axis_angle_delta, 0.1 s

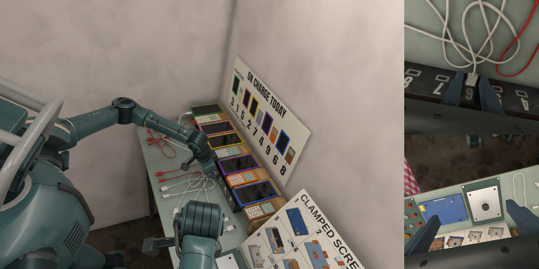R 362 -206 268, 0 0 -100, 0 100 0, 110. L 591 212 35, 36 0 -93, -1 100 0, 27. Base. Camera 257 -405 866, 30 68 -67, 94 -33 9

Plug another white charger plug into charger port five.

right position: 0.0 0.0 0.0
left position: -0.6 0.1 1.1; rotation: 0.00 -0.01 -1.00 3.0
base: 0.0 0.0 0.0
